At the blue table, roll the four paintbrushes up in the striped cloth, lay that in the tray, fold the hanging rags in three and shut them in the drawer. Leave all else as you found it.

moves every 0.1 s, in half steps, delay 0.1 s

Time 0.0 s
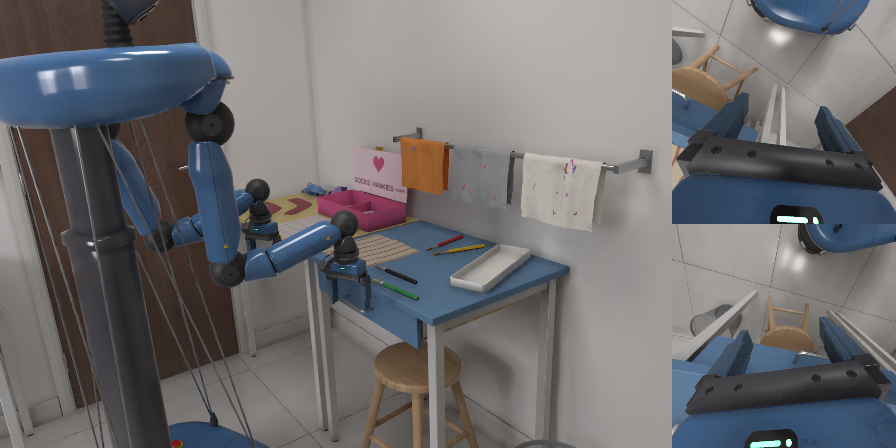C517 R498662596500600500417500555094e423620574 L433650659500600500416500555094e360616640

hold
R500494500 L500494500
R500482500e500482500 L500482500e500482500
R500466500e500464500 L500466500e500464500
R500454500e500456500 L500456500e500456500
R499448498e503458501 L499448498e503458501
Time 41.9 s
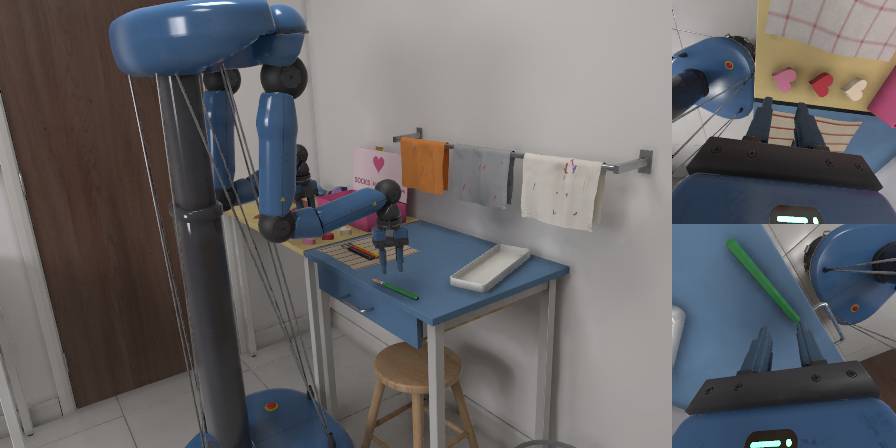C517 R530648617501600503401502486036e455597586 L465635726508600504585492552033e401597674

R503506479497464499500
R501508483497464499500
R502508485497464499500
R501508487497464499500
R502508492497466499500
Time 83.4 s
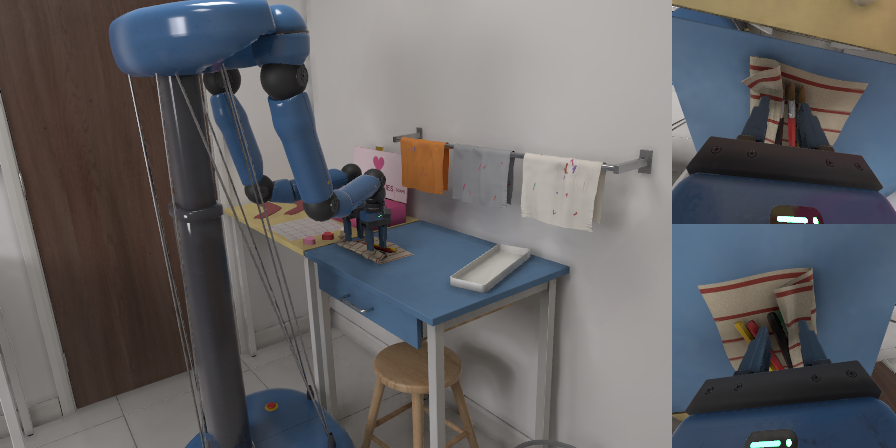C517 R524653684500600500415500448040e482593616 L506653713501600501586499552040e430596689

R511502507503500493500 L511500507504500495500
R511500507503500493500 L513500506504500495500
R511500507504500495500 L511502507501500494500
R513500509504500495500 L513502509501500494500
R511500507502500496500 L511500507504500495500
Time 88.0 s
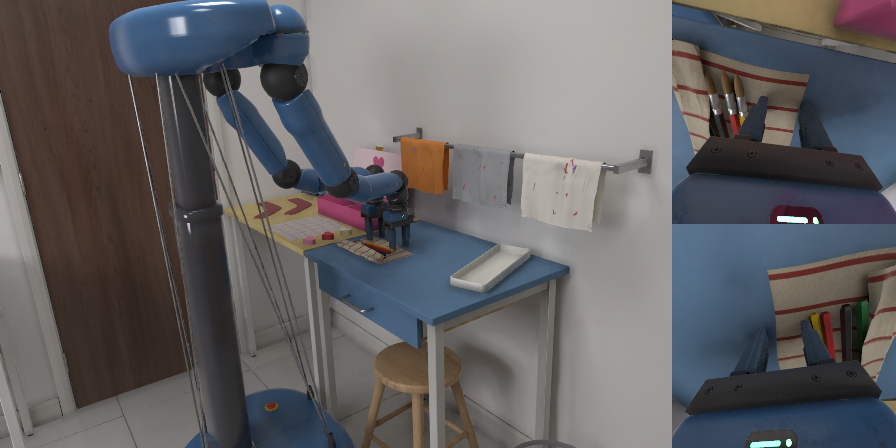C517 R543658696501600500415501448046e497582633 L525658725497600498585503552045e452587698

R483498492
R485500491
R489500493
R492500495
R499500498499500503500
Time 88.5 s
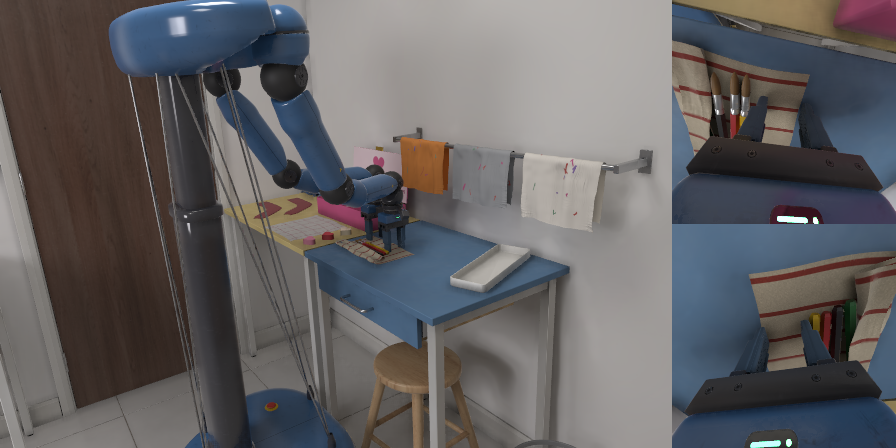C517 R539658693501600500415501448046e494586629 L525658725497600498585503552045e452587698

R504500502
R507498503498500501500
R508498505497500502500
R510498505498500504500
R511498507
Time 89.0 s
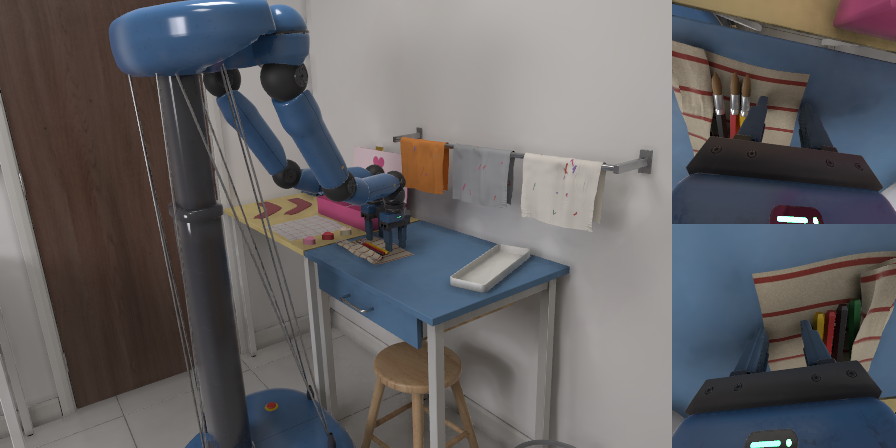C517 R541658694498600498415497448046e497583632 L525658725497600499585503552045e452587698

R508500505
hold
hold
hold
R497500499 L500502500
R497504499 L500504500
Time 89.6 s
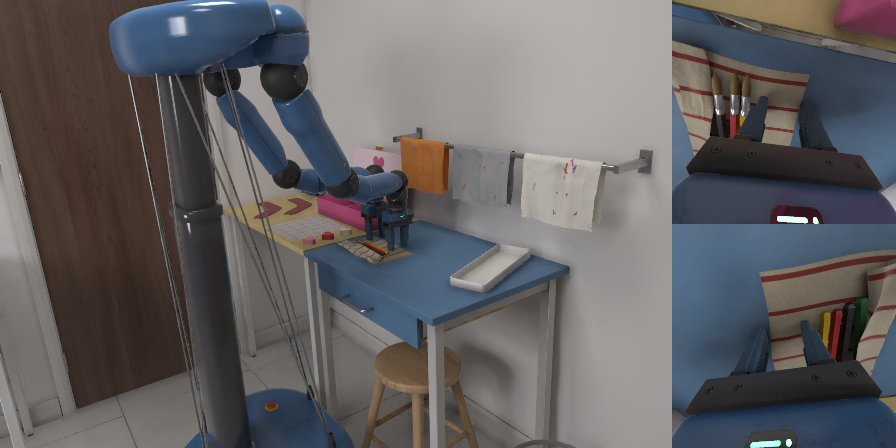C517 R541658695498600498415497448046e497582632 L525658725497600498585503552045e452587698

R500506500 L500506500
R500506500 L500506500
R500506500 L499504498
R499508498 L499502498
L500506500
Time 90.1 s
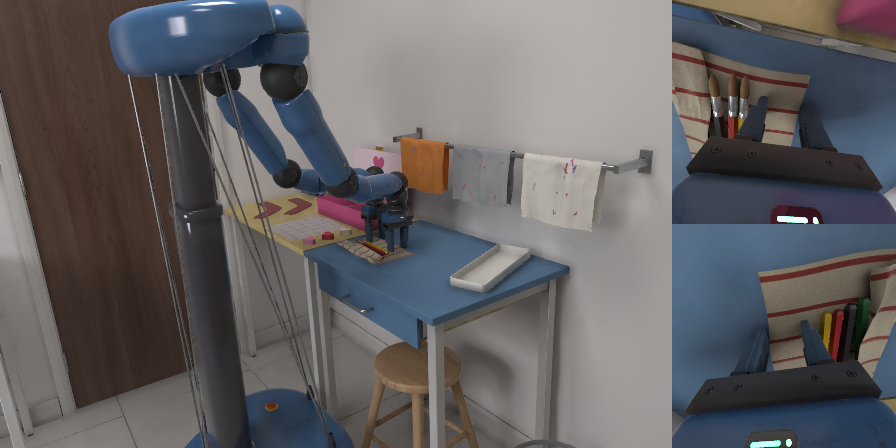C517 R541659695498600499415498448046e498582633 L525659725497600499585503552045e453587698

R499508498 L501508502
R499508498498500501494 L501508502498500501494
hold
hold
hold
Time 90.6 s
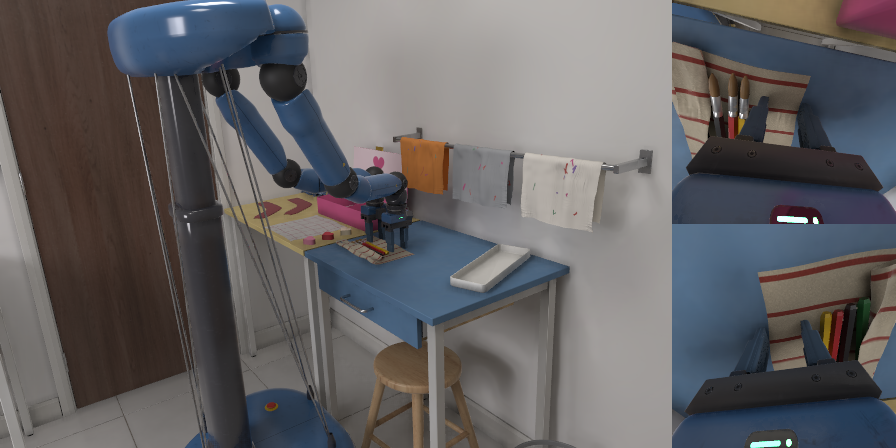C517 R542659695498600499415498448040e498582633 L525659725497600498585503552039e453587698

hold
hold
R499508498498500501494 L497506499500500500494
L497508499
R498506497497500502497 L498508501498500501497
hold
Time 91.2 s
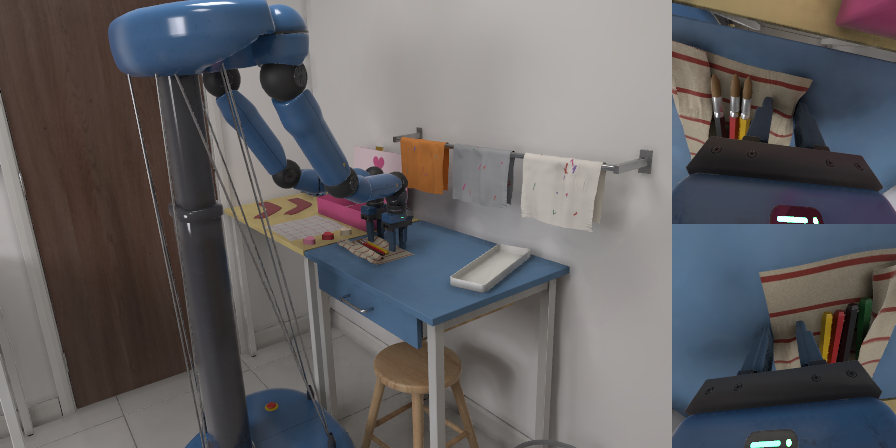C517 R542659695498600499415498448032e498582633 L525659725498600498586503552030e453587698

R499508498
hold
R499508498499500503494 L500506500501500502495
hold
R498508497498500501497
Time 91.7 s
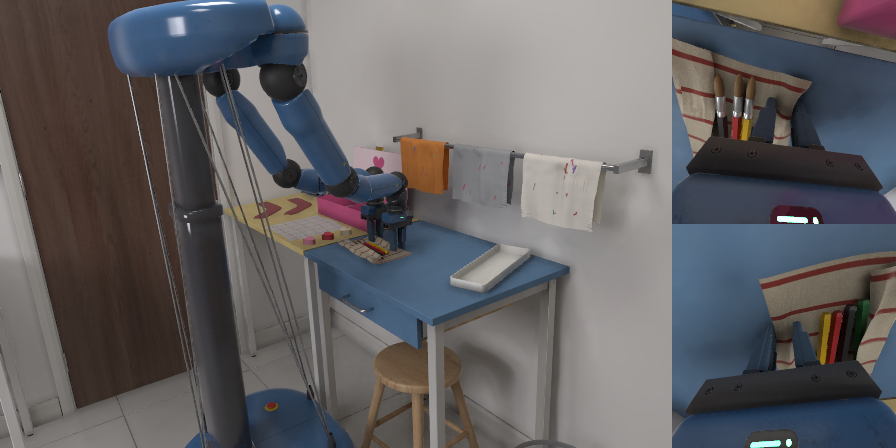C517 R542659695497600499415497448026e498582633 L525659725497600499585504552025e453587698

hold
R498508497498500501494 L501508502500500500494
hold
R499508498 L501506502500500500497
hold
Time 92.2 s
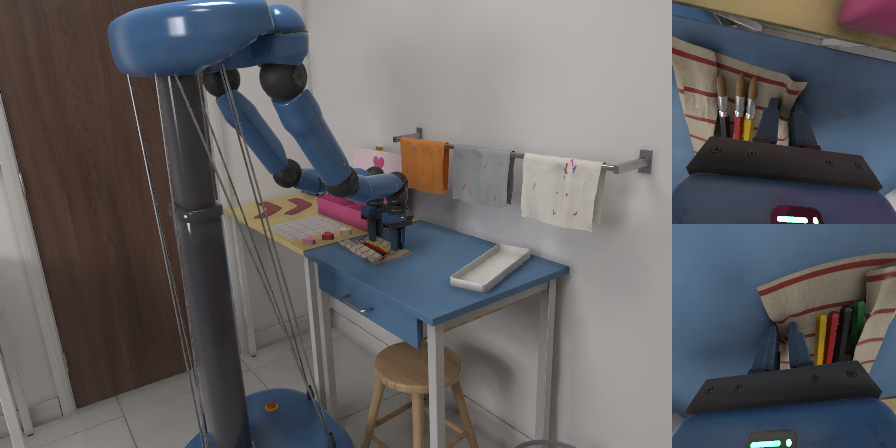C517 R541659695497600499415497448017e498582633 L525659725497600498586504552016e453587698

R499508498498500501494 L501508502500500500494
hold
L498508501
hold
R499508498500500500496 L498506501500500500497
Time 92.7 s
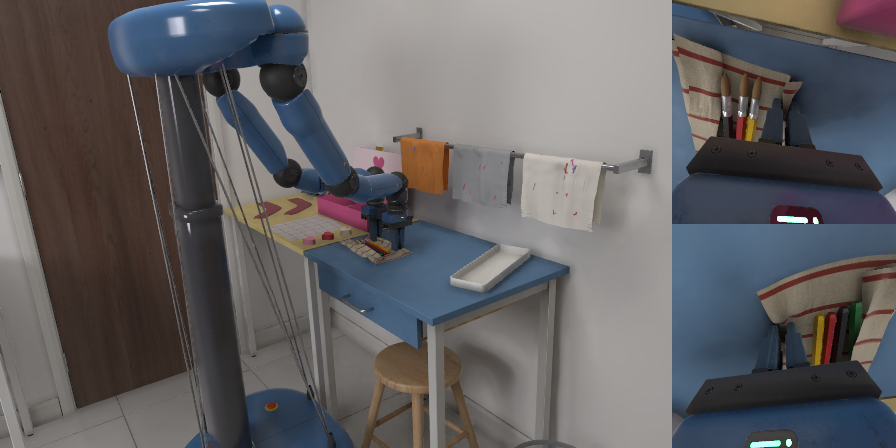C517 R541659695497600498414497448012e498582633 L525659725497600498586504552011e453587698

L498508501
R501508497498500501497 L501508502500500500497
hold
R501508497 L498508501
hold
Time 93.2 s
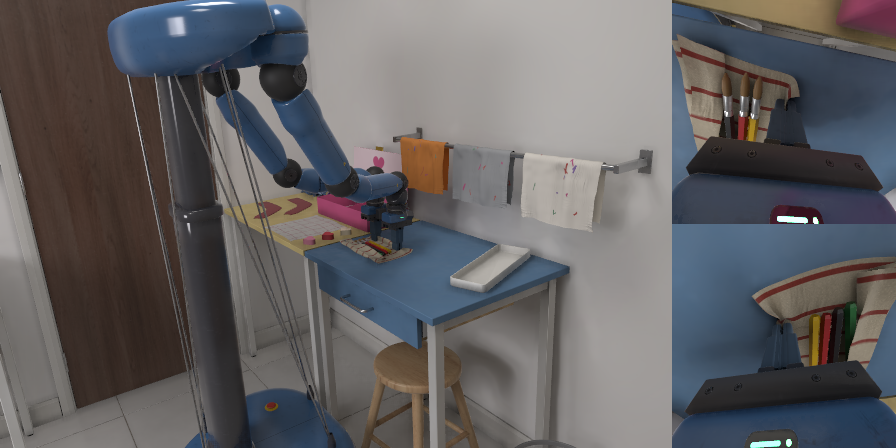C517 R541659695497600498415497448002e498582633 L525659725497600498586504552003e453587698

R501508497499500498497 L498506501
hold
R501510497
R501510497498500501504
R501508497
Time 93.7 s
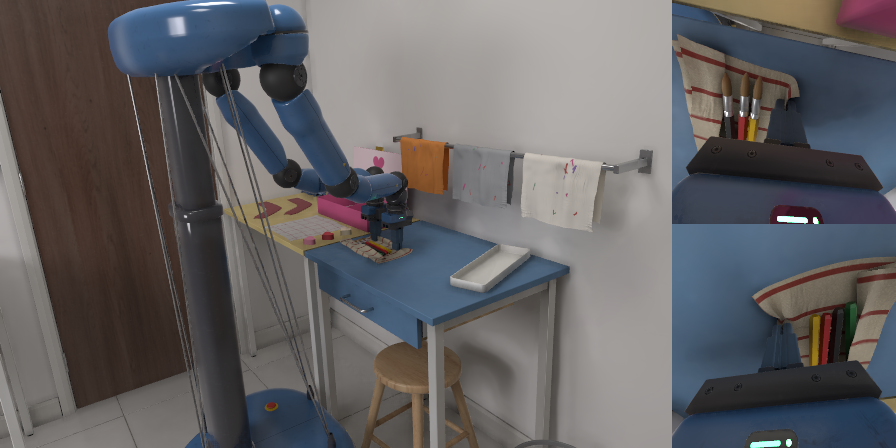C517 R541659695498600499415497448002e498582633 L525659725497600498586503552003e453587698

L498508501
hold
hold
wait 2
R501502497503500493500 L498500501504498495500
R501494497505500490500 L498494501507498489500
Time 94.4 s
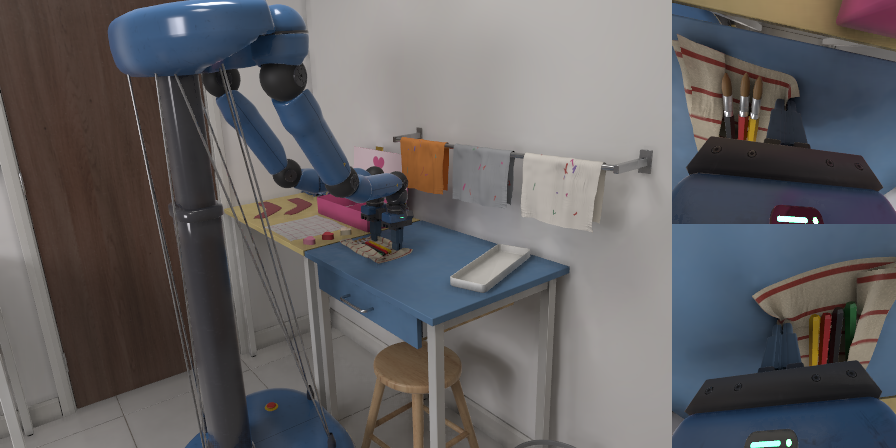C517 R541659695499600499415499448002e497583632 L525659725499600499585502552003e452588698

R498488497506500487500 L496486500508500486500
R497484495508500486500 L494482499509500487500
R496484493508500486500 L493484497509500487500
R494486494506500487500 L492486498509500487500
R494488494508500486500 L492486498508500486500
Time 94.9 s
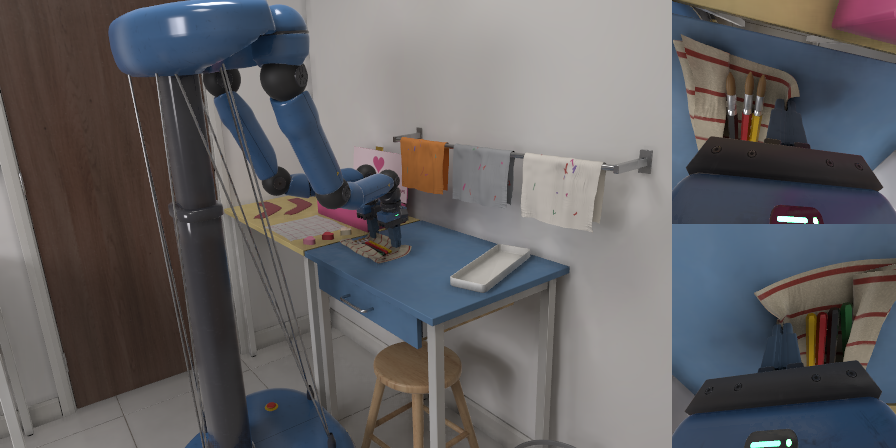C517 R541655694510599506415512448002e491588626 L524656724510599506585488552003e444592694

R494486494509500485500 L493486497509500485500
R493486493509500485500 L491486496511500484500
R492486491508500483500 L490486495511500484500
R489488490510500482500 L489488493511500484500
R487490491510500482500 L487490494510498482500
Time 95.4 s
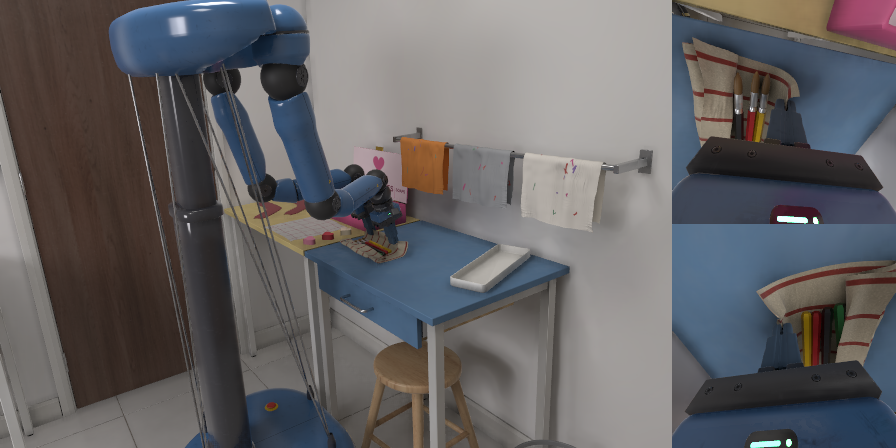C517 R538651693526595516419531450002e482594615 L521651722526595516581469549003e430596689

R489494493508500483500 L488494496508498483500
R489496493508500483500 L488496496509500485500
R490498492511500484500 L489498493511500484500
R490500492511500484500 L489500493511500484500
R489500490510500482500 L487500494511500484500
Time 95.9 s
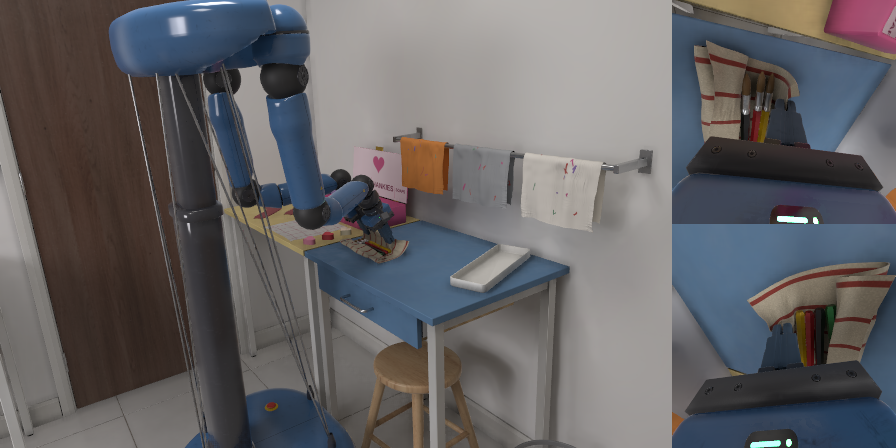C517 R535650691539589524424546454002e476596607 L518650721539589524576454547003e420598685

R487500491508500483500 L487500494510500482500
R487502491508500483500 L487502494510500482500
R487502491510500482500 L487502494511500484500
R490502492511502484500 L489502493511500484500
R490502492511502484500 L489500493510500482500
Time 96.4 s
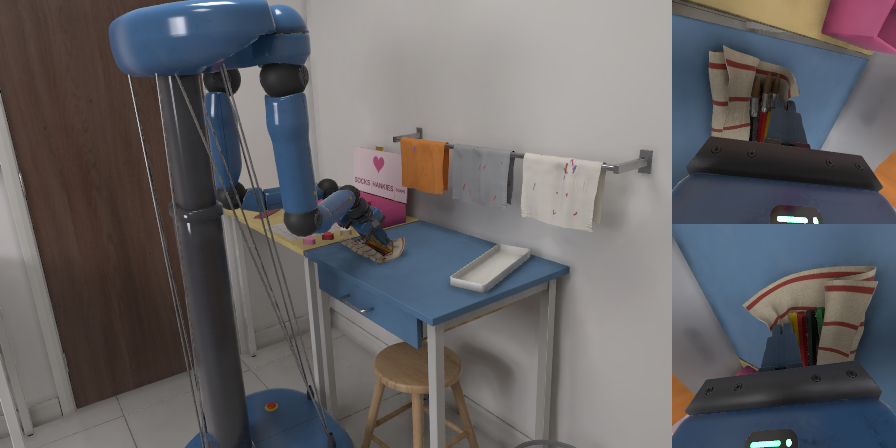C517 R532650689554578533434563460002e470598596 L515650719554578533566437540003e406598682

R489502490508500483500 L489502493510500482500
R489502493508500483500 L488504496509500485500
R489504493510500482500 L488506496509500485500
R490508492510500482500 L490506495510498482500
R490508492511500484500 L490506495510498482500
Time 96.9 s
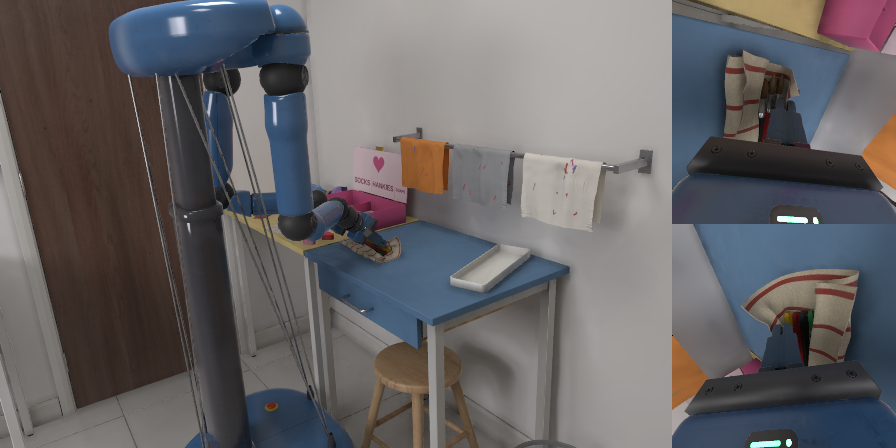C517 R529651687566564539445576466002e467598589 L512651717565564540555424534003e396597680

R490508492509500485500 L490508495509500485500
R494506494505500490500 L493506497506500491500
R499502498 L497502499
hold
hold
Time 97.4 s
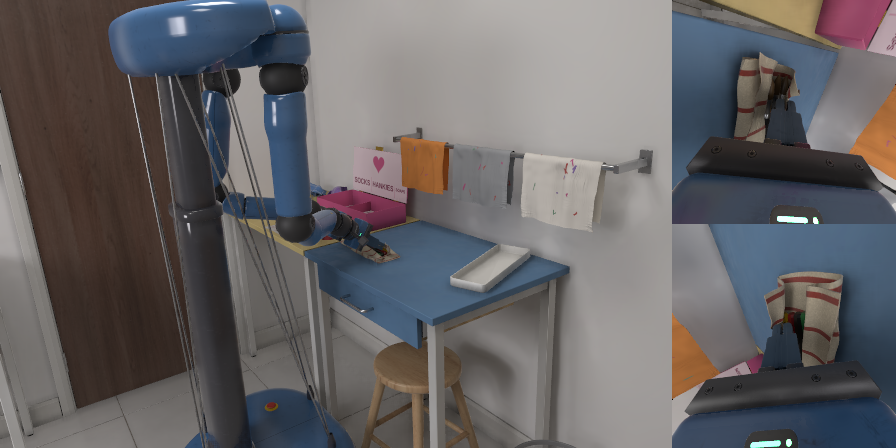C517 R527652686570558542451582470002e467598587 L510652716570558542549418531003e393596681

hold
hold
hold
hold
hold
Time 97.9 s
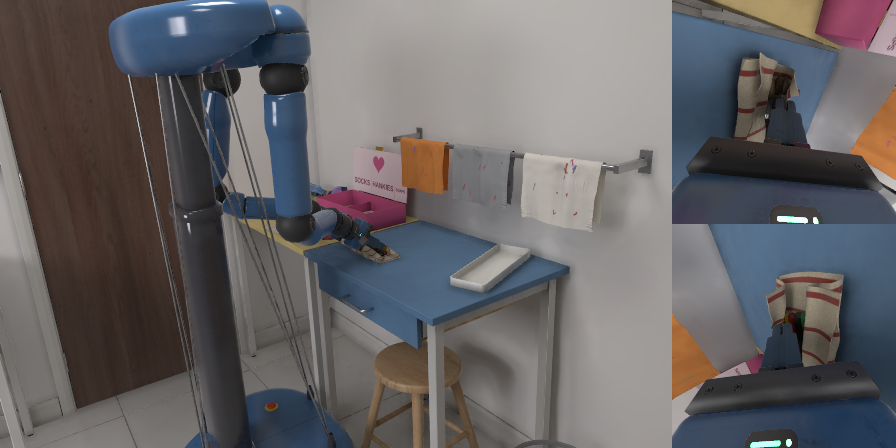C517 R527652686570558542451582470002e467598587 L510652716570558542549418531003e393596681

hold
hold
hold
hold
hold
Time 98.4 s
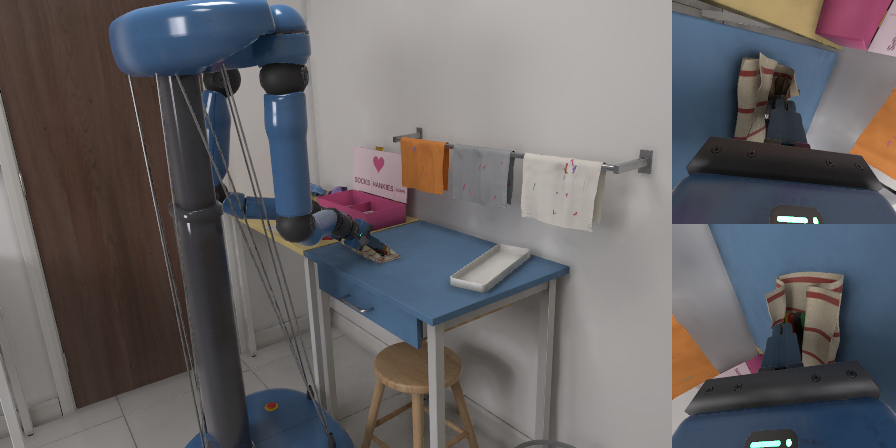C517 R527652686570558542451582470002e467598587 L511652716570558542549418531003e394596681

R502498499500500500510 L501498502502500499510
R504498500 L502496503
R504496500500502500500 L502494503
R502496499500502500515 L501494502502500499512
R498494501 L502494499
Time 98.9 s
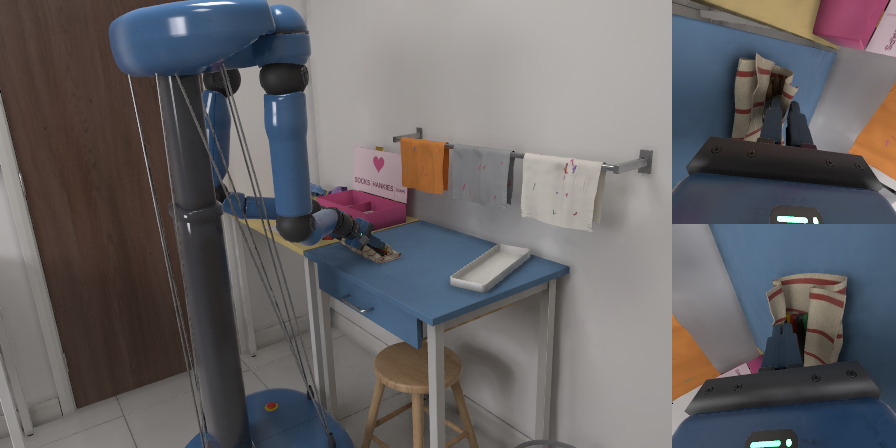C517 R528652686570558542451582470007e467598587 L511652717570557543549418530018e394596680

R498494501500500500507 L499494498500502500505
R497494499 L497494499
R496494498 L496494498
R495494496 L495494496499500503500
R493494497498500504500 L492494495498500504500
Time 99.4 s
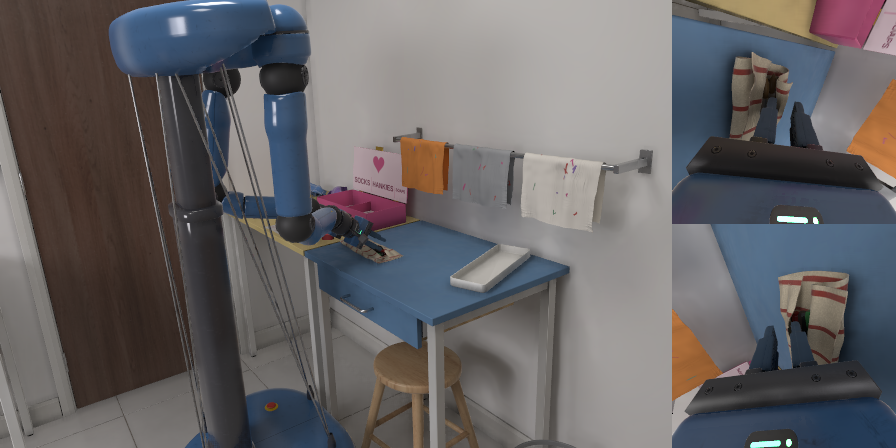C517 R527650686570558542451582470022e466598586 L510650716570558542550418530022e392596680

R490494495496500505500 L491494494496500505500
R487494494498500504503 L489494493496500505503
R485494491498500504500 L485494491498500504500
R485494491497500507504 L485494491499500506504
R485494491497500507500 L485494491498500504500
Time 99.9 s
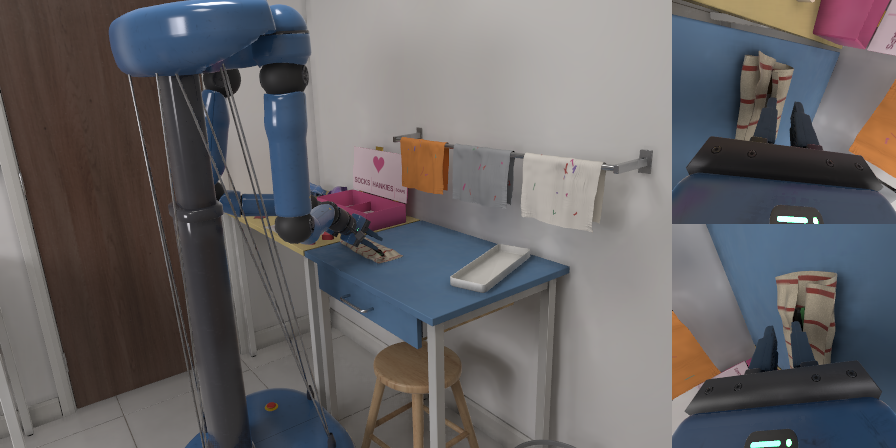C517 R524648684567562540446578468026e466598584 L507648714567562541553422532027e390595680

R485494491496500505504 L485494491496500505503
R487494491493500511500 L486494492493498511500
R489494493490500518503 L489494493488498519504
R489494493488500522500 L489494493488500522500
R489494493488500522504 L489494493488502522503
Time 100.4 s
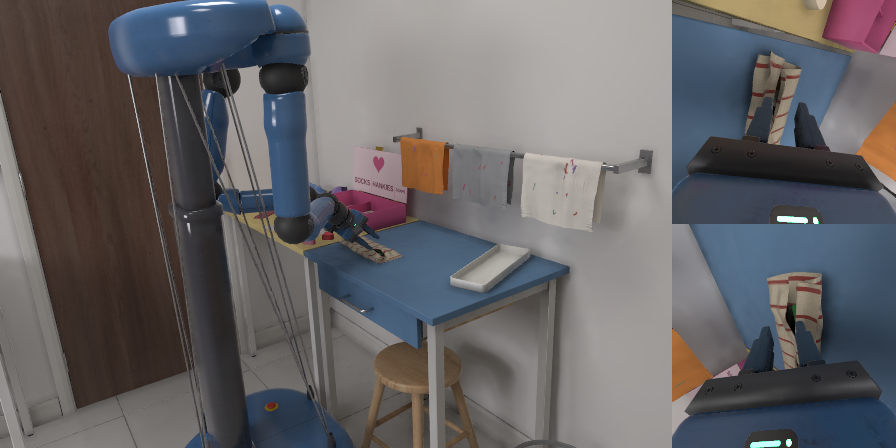C517 R520647681558574535437568462033e466598584 L503647711558573536562432538034e390595680

R487494494488500522500 L487494494488500522500
R486494492487500520503 L486494492488500522504
R486494492487500520500 L487494491487500520500
R489494493488500519500 L489494493488500519500
R493494497494500513500 L494496494494500513500
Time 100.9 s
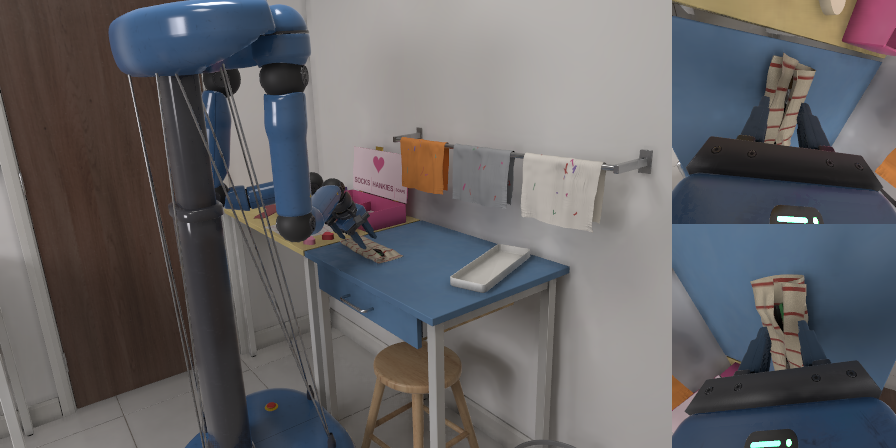C517 R516645679542587525425549455040e467598589 L499645709542587526574450545041e396597680

hold
L500500500498500501500
hold
hold
R504504491495500508494 L499504513495500508494
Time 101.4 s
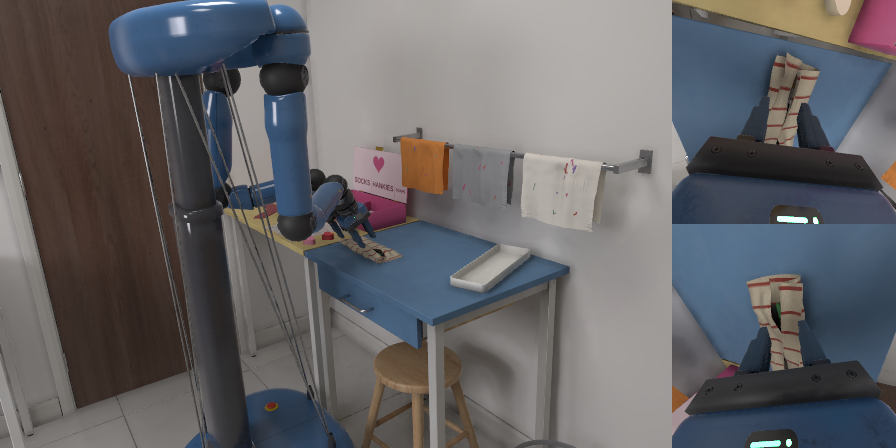C517 R516645679540588524424547455040e467598589 L499645709540588524575453546041e397597680

R509508480491500515500 L498506527491500515500
R510508479490500518500 L500508531490500518500
R510508482488500519500 L498508527490500518500
R510508482487500517494 L499508524490500518500
R508508483489500516500 L498510523490498518494
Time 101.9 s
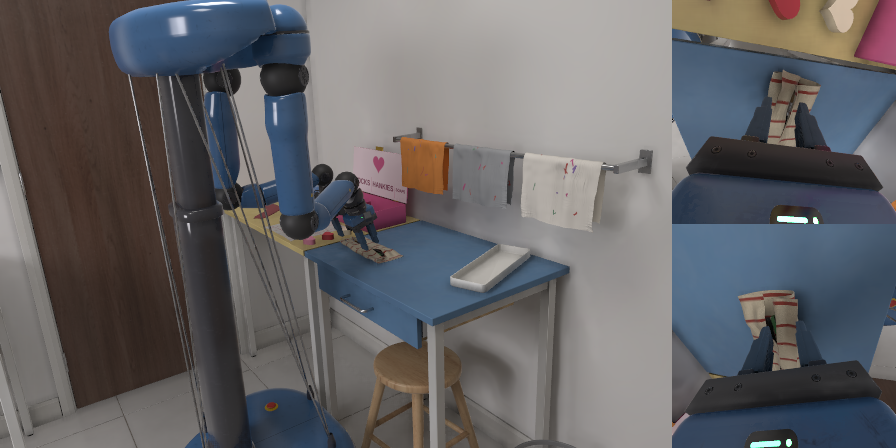C517 R518647674527595516419531451028e468598592 L498647716527595516581468549035e405598681

R505510485490500518494 L497510521490498518500
R506510487490498518500 L497510518490500518494
R507510489490500518494 L501510516488500519500
R505512490488500519500 L501512513488500519494
R503512493487500517495 L499512510490500518500
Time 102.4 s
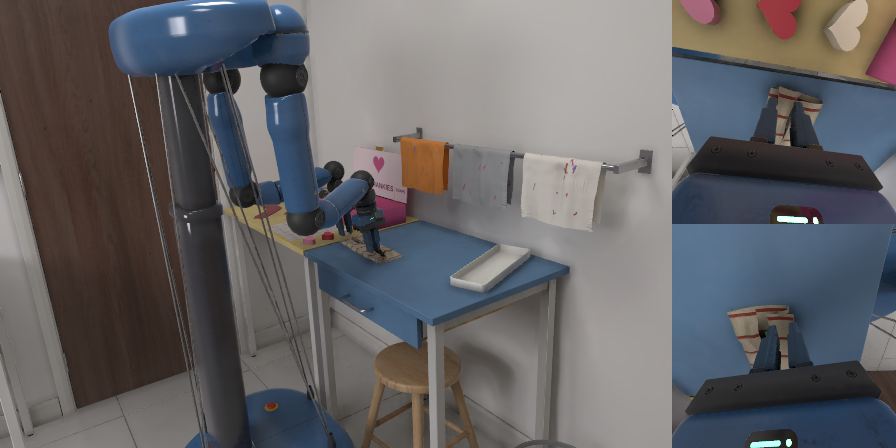C517 R520650671510599506415511448016e472598598 L498650721510599506585488552017e418598686

R502512496491500515500 L498512508492500517494
R501514497495500510497 L498512504495500510500
R501514497 L498514501498500504497
R501514497500500500497 L500514500
R501516497 L500516500500500500497
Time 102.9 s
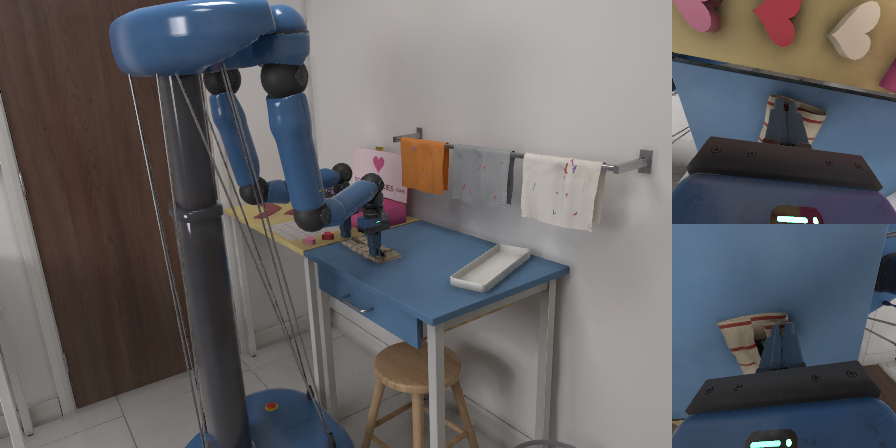C517 R521655670500600500415500448000e476597603 L498655723500600500585500552005e425597689

R502518499 L501518502
R502518499 L501518502
R500510500
L500502500
R499506498
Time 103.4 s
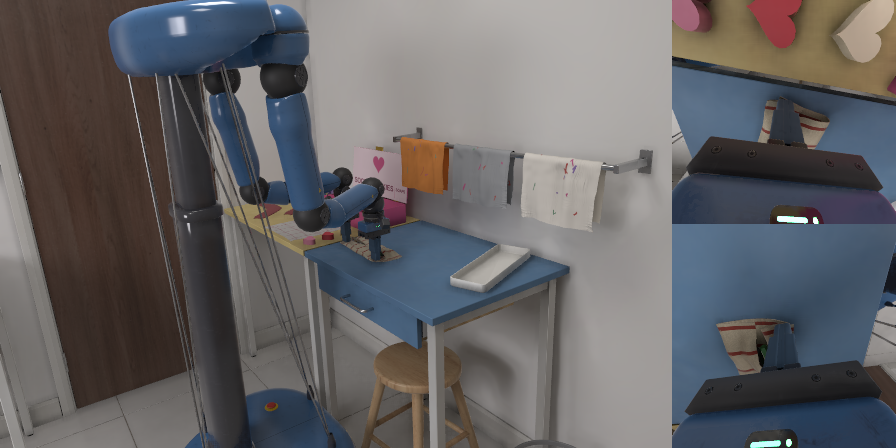C517 R521657670500600500415500448000e476597603 L498658723500600500585500552000e426597689

hold
hold
R502504499 L500502500
R502502499
hold
R499502498
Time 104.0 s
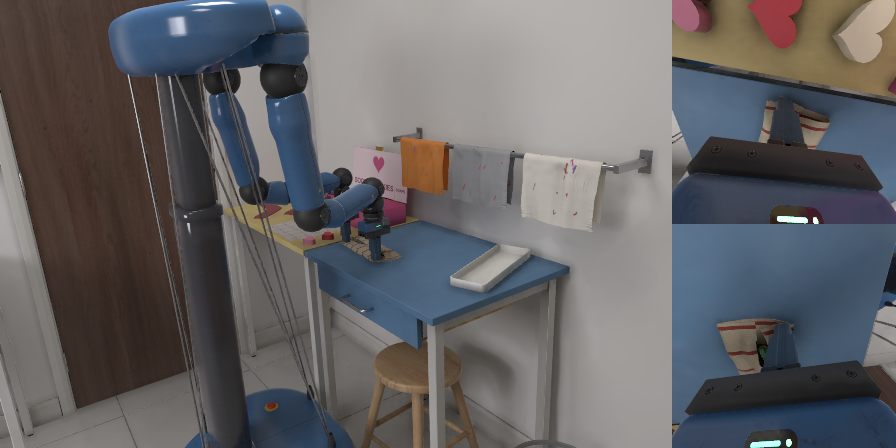C517 R521657670500600500415500448000e476597604 L498658723500600500585500552000e425597689

hold
hold
R499502498 L499502498
R498502497
R495502496 L496500498
